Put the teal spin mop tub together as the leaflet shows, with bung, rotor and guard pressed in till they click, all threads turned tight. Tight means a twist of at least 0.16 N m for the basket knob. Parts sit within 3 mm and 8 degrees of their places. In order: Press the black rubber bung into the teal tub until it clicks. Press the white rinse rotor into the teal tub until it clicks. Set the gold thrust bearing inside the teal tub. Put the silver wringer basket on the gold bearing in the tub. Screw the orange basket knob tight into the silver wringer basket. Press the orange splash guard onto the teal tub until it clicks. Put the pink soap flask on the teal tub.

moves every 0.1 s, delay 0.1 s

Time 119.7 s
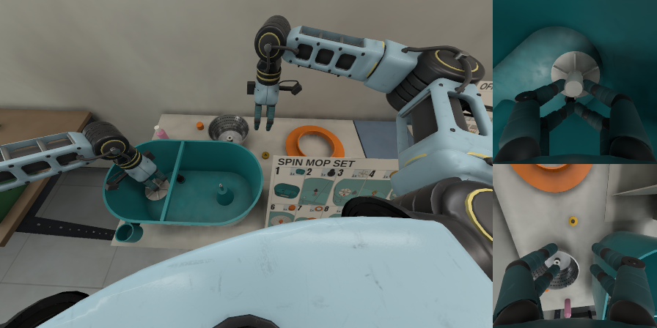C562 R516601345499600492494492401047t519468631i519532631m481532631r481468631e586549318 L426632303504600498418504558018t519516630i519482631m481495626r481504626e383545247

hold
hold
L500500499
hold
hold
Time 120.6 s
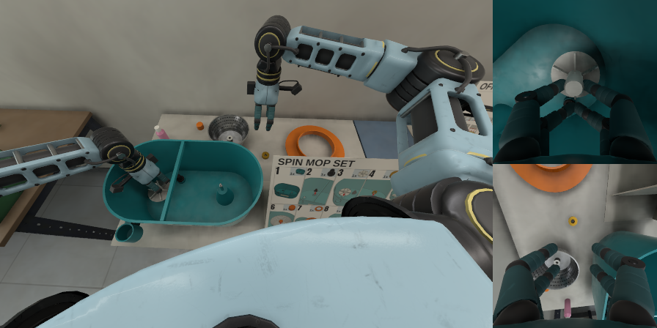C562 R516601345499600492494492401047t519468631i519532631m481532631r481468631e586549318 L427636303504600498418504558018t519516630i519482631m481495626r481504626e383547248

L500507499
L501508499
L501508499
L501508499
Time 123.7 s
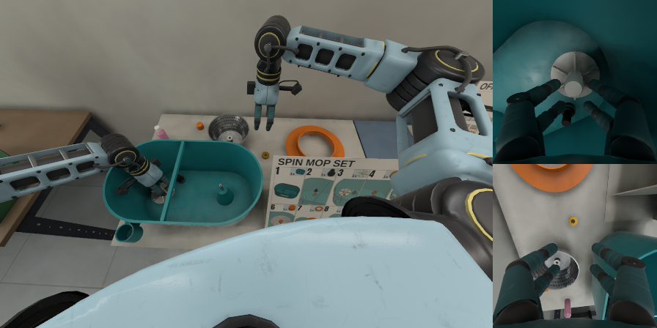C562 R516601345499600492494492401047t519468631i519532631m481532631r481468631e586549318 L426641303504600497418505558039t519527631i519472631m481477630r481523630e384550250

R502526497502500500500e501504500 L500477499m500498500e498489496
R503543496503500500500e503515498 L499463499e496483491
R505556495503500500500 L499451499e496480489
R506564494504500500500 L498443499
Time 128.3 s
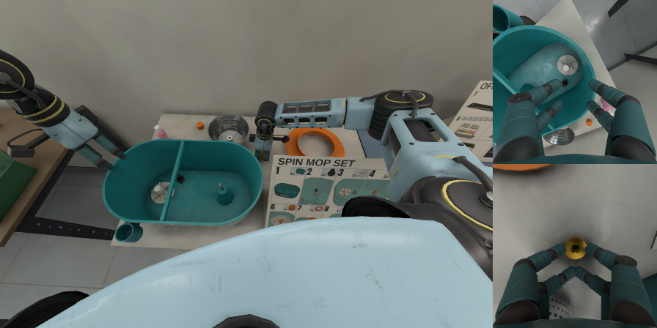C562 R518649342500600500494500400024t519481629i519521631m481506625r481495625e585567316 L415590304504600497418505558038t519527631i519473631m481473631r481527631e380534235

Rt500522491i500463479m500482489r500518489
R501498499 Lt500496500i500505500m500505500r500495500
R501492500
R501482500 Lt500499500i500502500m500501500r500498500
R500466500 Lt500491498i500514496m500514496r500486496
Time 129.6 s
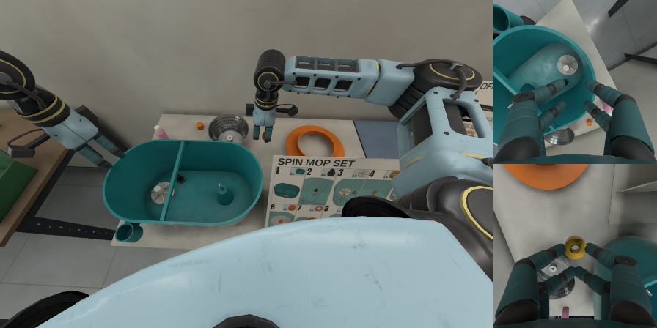C562 R514610338500600501493501400024t519481629i519521631m481506625r481495625e589553316 L415591304504600497418505558028t519522631i519479631m481479631r481522631e380534235

R464464459
R459476454
R457487451
R456496450e453494511
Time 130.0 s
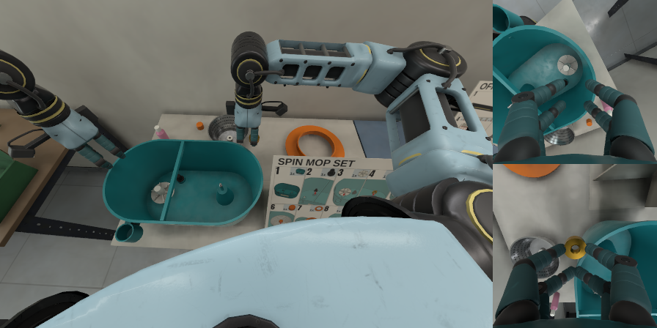C562 R502598324500600501493501400024t519481629i519521631m481506625r481495625e580548320 L415591304504600497418505558028t519522631i519478631m481478631r481522631e380534235

R456503449
R457510450
R459517452t500521491r500517489
R466526460
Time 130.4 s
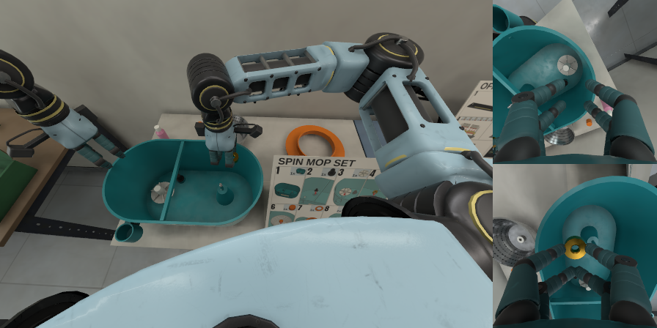C562 R487599307501600501493501400024t519481629i519521631m481506625r481495625e563547324 L415590304504600497418505558028t519522631i519478631m481478631r481522631e381534235

R475532470
R486530482
R494523490
R499514496
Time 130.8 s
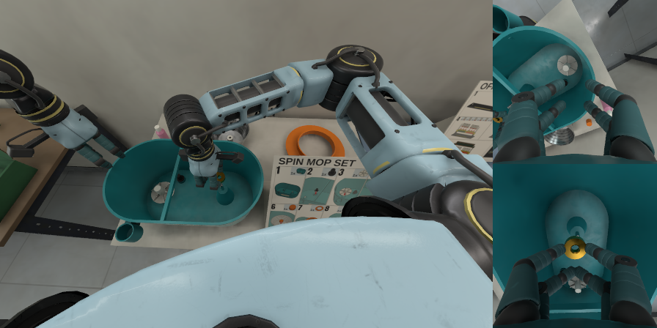C562 R479609298501600501493501400024t518480629i519521631m481506625r481495625e551551323 L415590304504600497418505558028t519522631i519478631m481478631r481522631e381534235

hold
hold
hold
hold
hold
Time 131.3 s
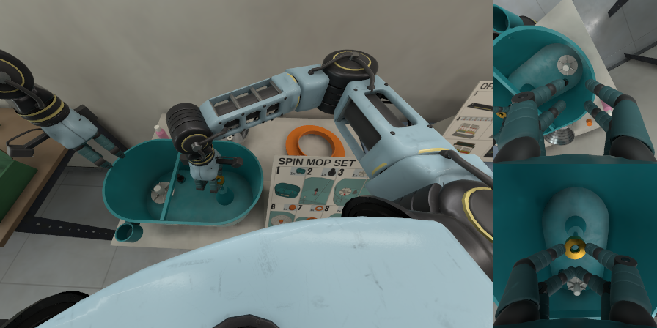C562 R478612297500600500494500400024t519480629i519521631m481506625r481495625e550553323 L415590304504600497418505558028t519522631i519478631m481478631r481522631e381534235

L502499499
hold
L502499499
hold
Rt500521492i500463478
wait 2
R502504499
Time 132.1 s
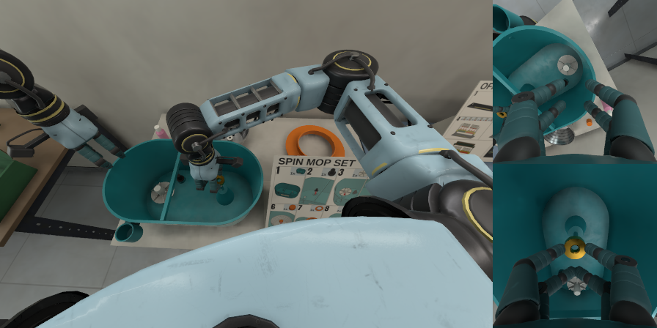C562 R478612297500600500493500400024t518480630i519520631m481506625r481495625e550553323 L415590304504600497418505558028t519522631i519478631m481478631r481522631e381534235

R502508498
R502511498i500465480m500483490
R502511499
R502512499
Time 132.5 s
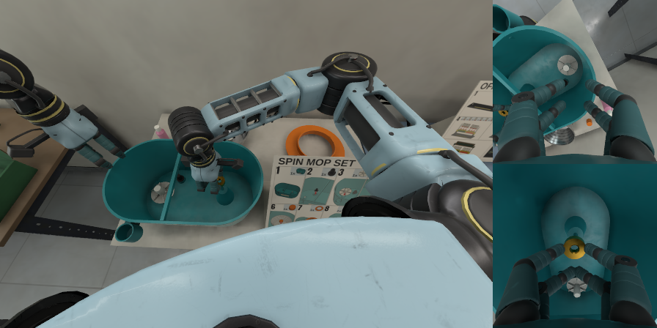C562 R478614297500600500494500400024t518479630i519520630m481506625r481495625e550554323 L415590304504600497418505558028t519522631i519478631m481478631r481522631e381534235

R501514499
R501515499
R501516499r500516490
R501517499
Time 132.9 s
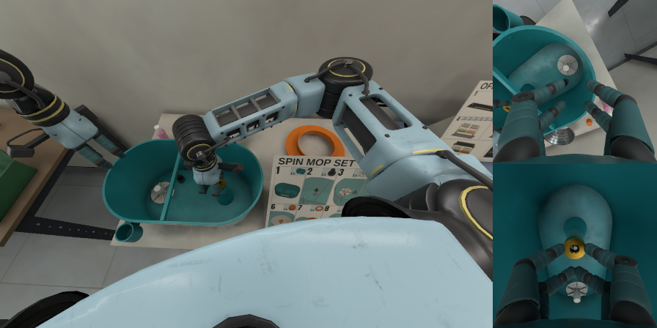C562 R478619297500600500493500400024t518479630i519520630m481506625r481495625e550556323 L415590304504600497418505558028t519522631i519478631m481478631r481522631e381534235

R501517499
R502517500
R502516500
R501512500
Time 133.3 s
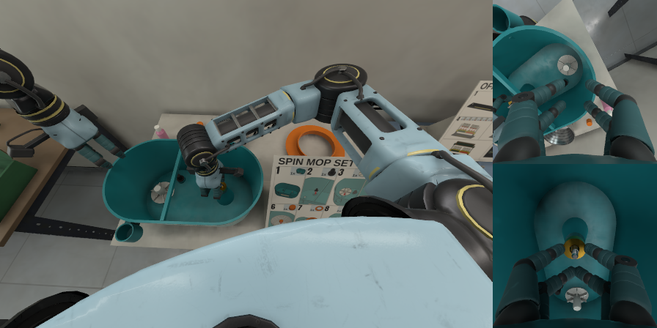C562 R478625297500600500494500400024t518479630i519520630m481506625r481495625e549559322 L415590304504600497418505558028t519522631i519478631m481478631r481522631e381534235

R501508499
hold
hold
hold
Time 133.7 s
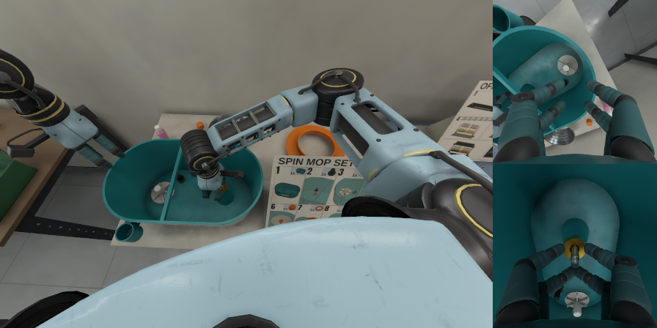C562 R478628297500600500493500400024t518479630i519520630m481506625r481495625e549561322 L415590304504600497418505558028t519522631i519478631m481478631r481522631e381534236

R501501500t500517494i500473487m500487493r500512493
Rt500506499i500490497m500496498r500504498
Rt500499500i500501500m500501500r500499500
Rt500497500i500503500m500503500r500497500
Rt500495500i500504500m500505500r500495500
R501500499t500490500i500509500m500516503r500484503
Rt500493500i500509500m500518504r500482504
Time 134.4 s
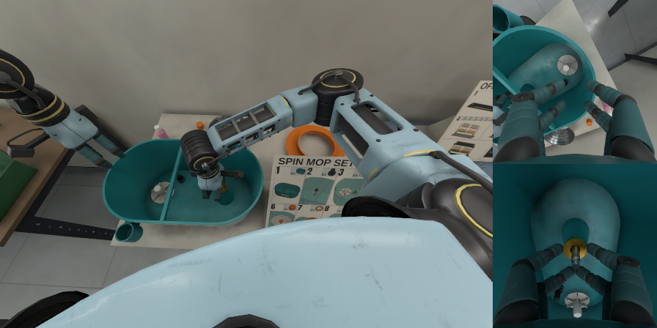C562 R478629297500600500493500400032t518475630i519524631m481510626r481491626e549561322 L415590304504600497418505558028t519522631i519478631m481478631r481522631e381534235

Rt500497500i500505500m500516504r500483504
Rt500500501m500510503r500489503
Rm500506502
Ri500499500r500496501
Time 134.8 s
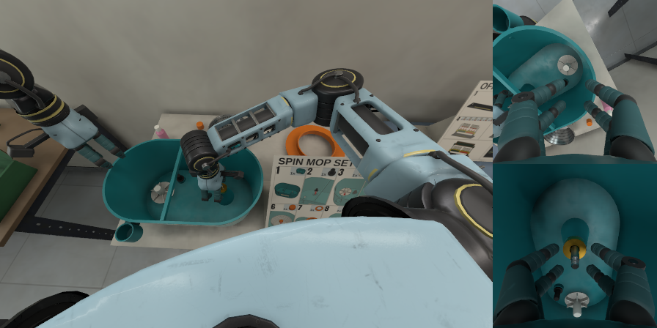C562 R478629297500600500493500400044t518470631i519531631m481527630r481473630e549561322 L415590304504600497418505558028t519522631i519478631m481478631r481522631e381534235

hold
hold
R502491500m500501500
R502481501500499500500
R503465505500495500500
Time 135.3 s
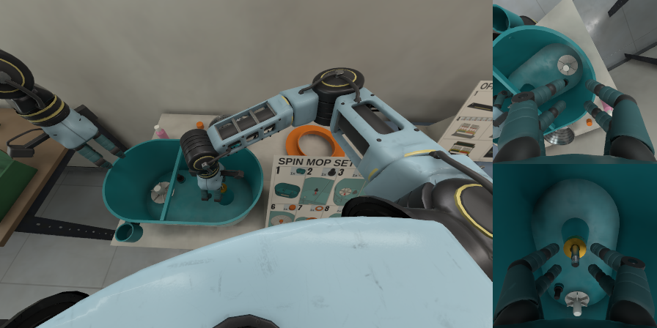C562 R478627297500600500494500400043t518470631i519530631m481529631r481471631e549560322 L415590304504600497418505558028t519522631i519478631m481478631r481522631e381534235

R504452510500490500500 L503499500500501500500
R507445520500482500500 L508499505500505500500
R510445530500474500500 L516499512500511500500
R514453541500465500500 L529500523501522501500
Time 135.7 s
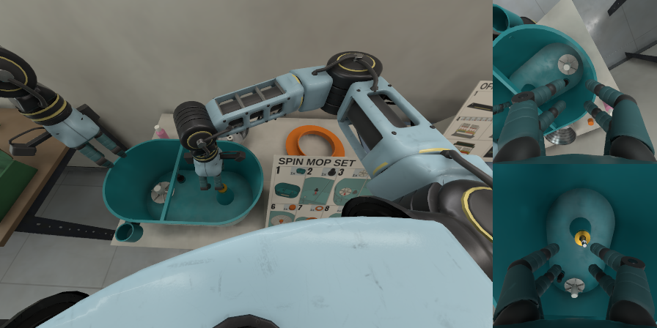C562 R480611302500600501508501400043t518470631i519530631m481529631r481471631e552554324 L416590305504600497420505560028t519522631i519478631m481478631r481522631e381534237

R516461549500458500500 L541501533501531501500
R517471555500454500500 L550504539501538501500
R517480557500452500500 L554505543502541500500e534494556
R518487557501451500500 L554508543502542500500
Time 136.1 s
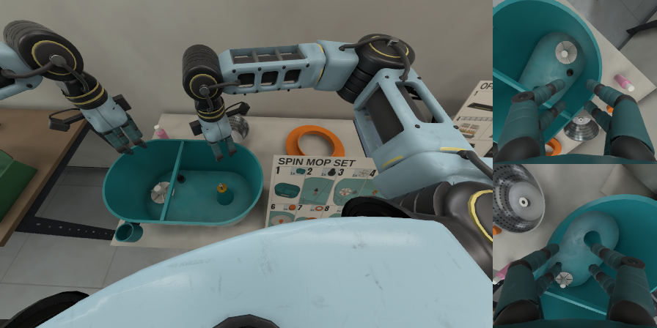C562 R484598319499600499555500416043t518470631i519530631m481529631r481471631e560547324 L429591316502600496448504585028t519522631i519478631m481478631r481522631e387531251

R518493556501451500500 L554510543502542500500
R518498556501451500500 L554515542502542500500
R517502557501450500500 L553519541503543499500
R517507557501450500500 L550525540503543499500
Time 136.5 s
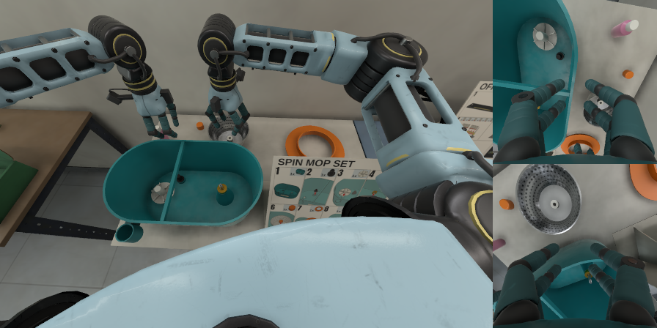C562 R490596338500600499592500461043t518470631i519530631m481529631r481471631e564547323 L447596332500600496495504600028t519522631i519478631m481478631r481522631e401532269

R517512557502451501500 L547531538503543499500
R517519556502451501500 L542539534503542499500
R516527554502453501500 L537547529503542499500
R514539548502457500500 L527551521503539499500
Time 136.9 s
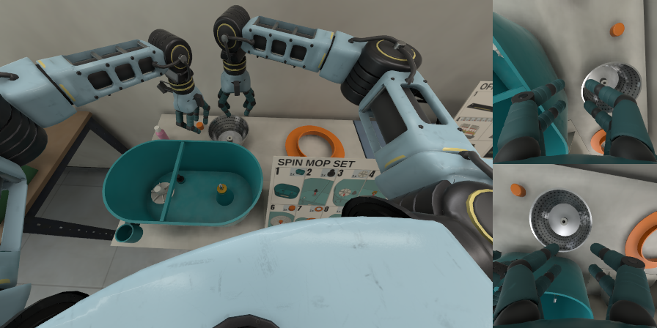C563 R495601358499600498598501519043t518470631i519530631m481529631r481471631e564548323 L463607345500600498545502589028t519522631i519478631m481478631r481522631e418540282

R511547540502464500500 L518550514503535499500
R508552529502474500500 L509540507502527499500
R505550517502484500500 L504528502502519500500
R503540508502491500500 L501516500502510500500
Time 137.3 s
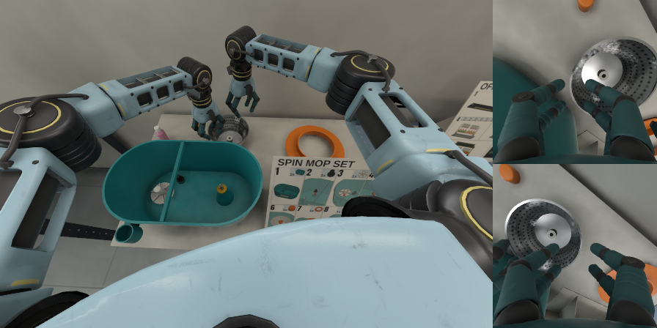C563 R498617372499600498583502556043t518470631i519530631m481529631r481471631e558554323 L469623350500600499576501565028t519522631i519478631m481478631r481522631e429551286

R501528502
R500516500
hold
hold
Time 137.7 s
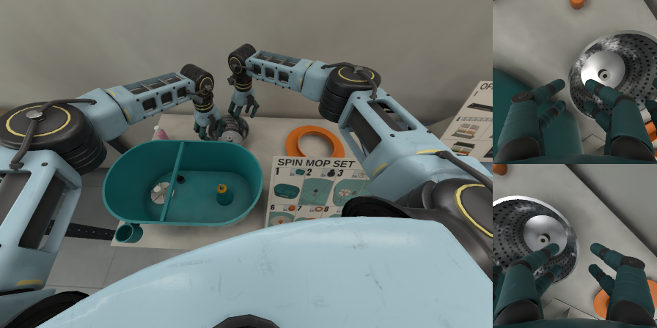C563 R499626374500600499580501561043t518470631i519530631m481529631r481471631e555559322 L469626350500600500580500561028t519522631i519478631m481478631r481522631e430553286

hold
R500499498
hold
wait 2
L499499498
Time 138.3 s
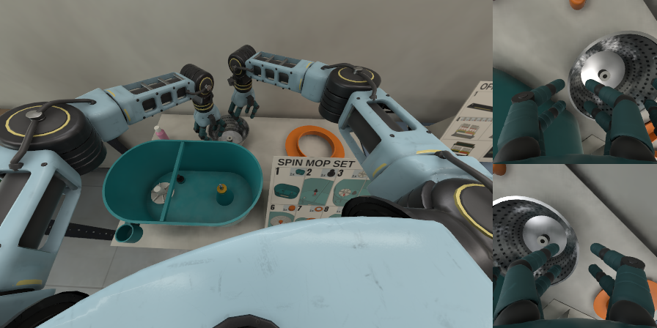C563 R499627374500600499580501560043t518470631i519530631m481529631r481471631e555560322 L469626350500600500579500561028t519522631i519478631m481478631r481522631e430553286

R499499498 L498499498
L498499498
hold
R499499498
hold
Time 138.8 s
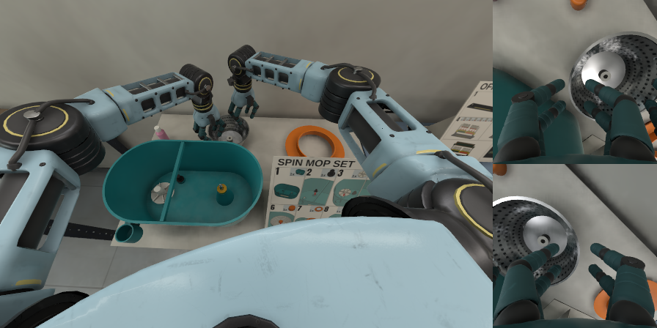C563 R499626374500600499580501560043t518470631i519530631m481529631r481471631e555559322 L469626350500600500579500561028t519522631i519478631m481478631r481522631e430553286

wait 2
R500505498t500506500i500496500m500495500r500505500 L499506498
R499511499501499499500 L498513498
R499518499i500496500m500495500 L498520498500499500500
R499521499t500504500i500496500m500495500r500505500 L499522498
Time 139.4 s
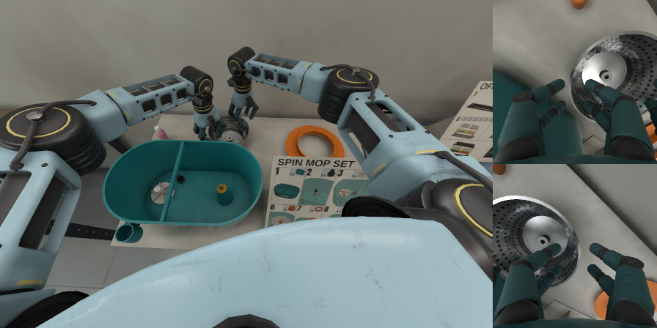C563 R499628374500600500579500561037t518474631i519528631m481527631r481473631e554560322 L468628350500600500579500561028t519522631i519478631m481478631r481522631e430554286

R500519498500499500500i500496500 L499520498
R500513498t500504499m500496499r500504499 L499514498500500500500
R500506498t500509497i500487497m500486496r500513496
Rt500499500i500499500m500499500r500500501
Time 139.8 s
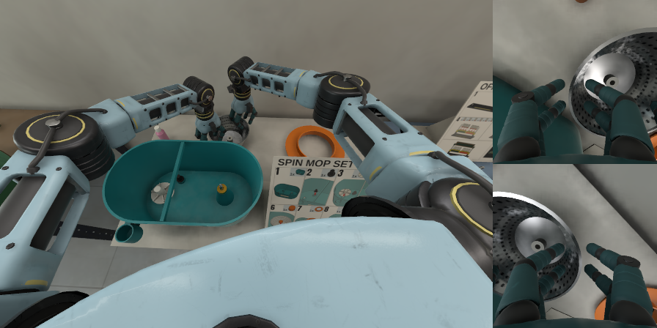C563 R498635374500600500579500562029t518478631i519524631m481522631r481478631e553563321 L468635350500600500579500561028t519522631i519478631m481478631r481522631e431558286

Rt500497501m500502501r500498501 L500500499
hold
hold
hold
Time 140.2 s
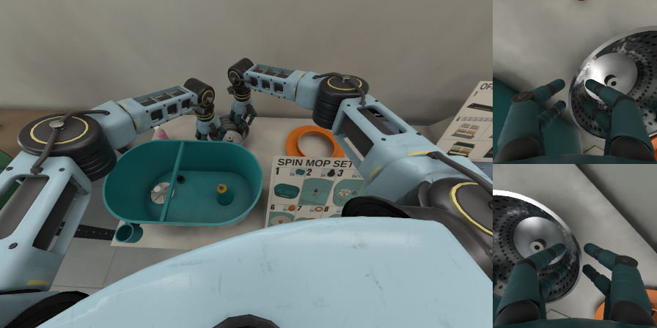C563 R498635374500600500579500562027t518478631i519521630m481520631r481479631e552563321 L468636350500600500579500561028t519522631i519478631m481478631r481522631e432558286

Rt500506500i500496501m500495500r500505500 Lt500496500i500504500m500504500r500496500
Rr500505500
Rt500506500 Lt500495500i500504500m500504500
Rt500506500i500495500m500495500r500505500 Lt500495500i500504500m500504500r500496500
Rt500506500i500494500m500495500r500505500 Lt500496500i500504500m500504500r500496500
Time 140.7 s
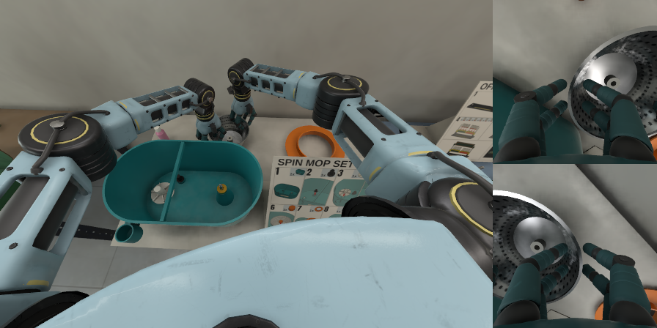C563 R498635374500600500579500562019t518483631i519519631m481517631r481483631e552563321 L468636350500600500579500561021t519518631i519481631m481482631r481519631e432558286

Rt500506500i500494500m500495500 Lt500496500i500504500m500504500
Rt500506500i500494500m500495500r500505500 Lt500495500i500504500m500504500r500496500
Rt500506500i500494500m500495500r500505500 Li500504500m500504500r500496500
Rt500506500i500494500m500495500 Lt500495500i500504500m500504500
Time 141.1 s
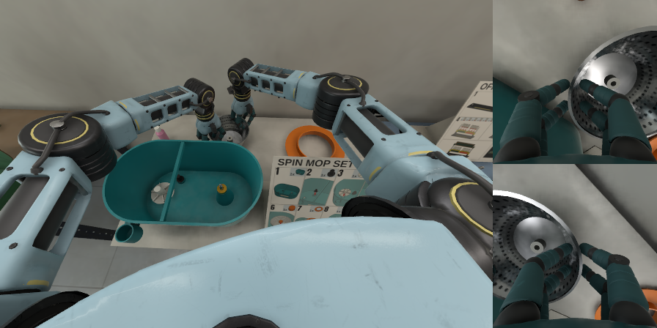C563 R498635374500600500579500562006t518490631i519513631m481512631r481487631e552563321 L468636350500600500579500561012t519513631i519486631m481486631r481515631e432558286

Ri500494500m500497500r500505500 Lt500495500i500504500m500504500r500496500
Rt500501499i500499499m500500499r500505500 Lt500495500i500504500m500504500r500496500
Ri500500499m500500499r500505500 Lt500499500i500504500m500504500
Rt500507497i500490496m500491497r500505498 Lt500501499i500502500m500499500r500496500
Rt500512495i500482492m500483493r500511494 Lt500501500i500499500m500499500r500496501
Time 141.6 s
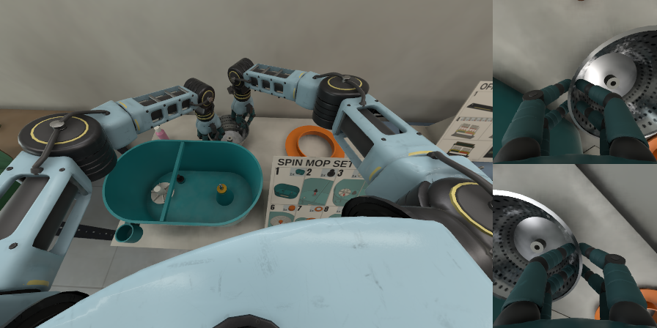C563 R498635374500600500579500562002t518493631i519511632m481511631r481493632e552563321 L468636350500600500579500561002t519509632i519491631m481490631r481509631e432558286

Rr500511493
Rr500512494 Lt500496499i500505498m500506498r500497498
Rt500512495i500482491m500483492r500513493 Lt500491496i500513494m500513494r500490494
Rt500513494i500480490m500482491r500515492 Lt500487494i500520491m500520491r500483490
Rt500514494i500478489m500480490r500517491 Lt500488494i500519491m500519491
Rt500514493
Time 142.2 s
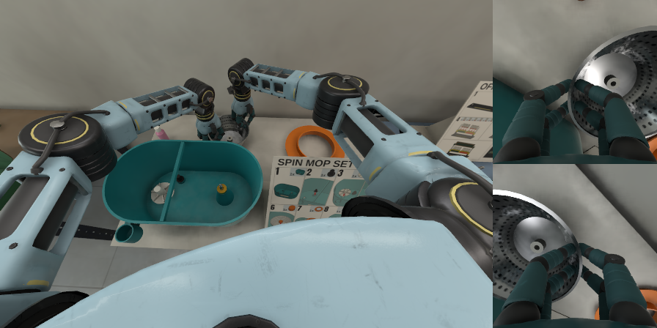C563 R498635374500600500579500562000t518495631i519509632m481508631r481494630e552563321 L468636350500600500579500561000t519507630i519492630m481492630r481506630e432558286

hold
Rm500480489
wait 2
R501492498500501500500 L499491498
R501482497500502500500 L499482499500501500500
R501466497501503500500 L498466500500503500500
R502452496500505499500 L498452500500505500500
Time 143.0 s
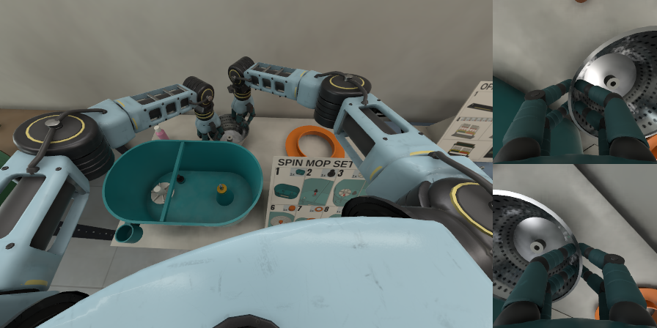C563 R498633373500600500579500561000t518495631i519509632m481508631r481494630e554563321 L468633350500600500579500561000t519507630i519493631m481492631r481506630e431557286

R502441494500506499500 L498441500500505500500
R502436491500506499500 L498436498500506500500
R501435486500506500500 L497436493499506500500
R501436480500506500500 L497437488499506500500
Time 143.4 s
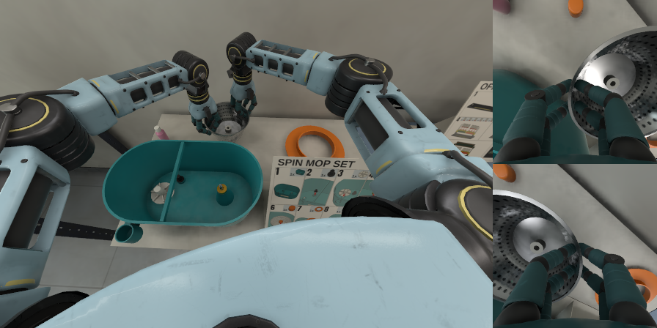C563 R499615372500600501583500556000t518495631i519509632m481508631r481494630e559555323 L468615350501600500583499556000t519507630i519493631m481492631r481506630e427548285

R501440472499506500500 L497441479499506500500e485468491
R501445464499506499500 L498446471500506500500
R500453454499506499500e516479497 L498454461499506500500
R500462446499506499500 L497462454499505500500
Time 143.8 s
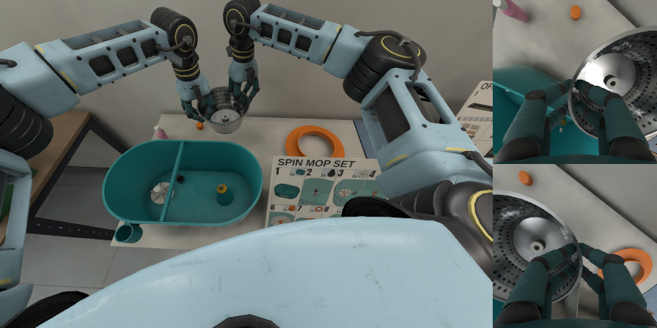C563 R500595364500600501586500551000t518495631i519509632m481508631r481494630e565546323 L467595345501600501587499550000t519507630i519493631m481492631r481506630e421536282

R499473440499506499500 L497473448499506500500
R499482436499506499500 L497482444499506500500i500518490m500518490r500485492
R499490434499506500500 L497490442499506500500
R499496433499506500500t501513494i500478488 L497496441499505500500
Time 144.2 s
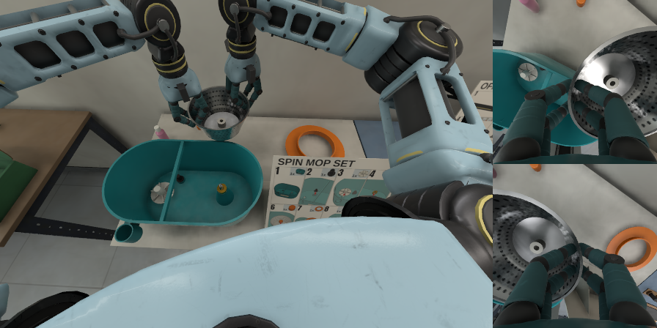C563 R500584345500600501590499544000t518495631i519509632m481508631r481494630e572541322 L466584328500600501590499544000t519507630i519493631m481492631r481506630e410529275

R500501433499506500500 L498501440498505500500
R500506433498506499500 L498506440498506500500
R499512435498506499500 L498512442498506500500e480501481
R499519438498506499500 L498519446499506500500
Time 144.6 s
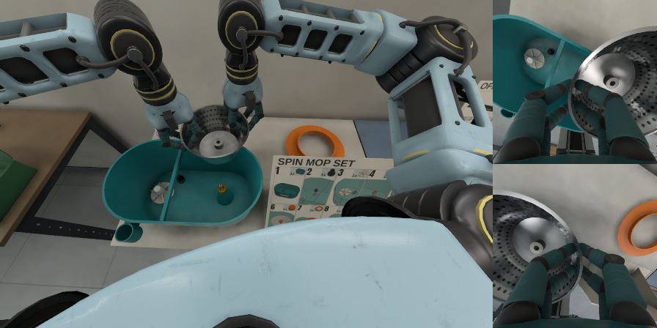C562 R500584323500600502593500538000t519495631i519509632m481508631r481494630e576541321 L465583308501600501593499538000t519507630i519493631m481492630r481506630e400528267

R499526448499505500500 L499526455499505500500
R500530460499505500500 L499531466498504500500
R500528474 L500528480498503500500t500490495r500486493
R500522486499503500500 L501522490499503500500
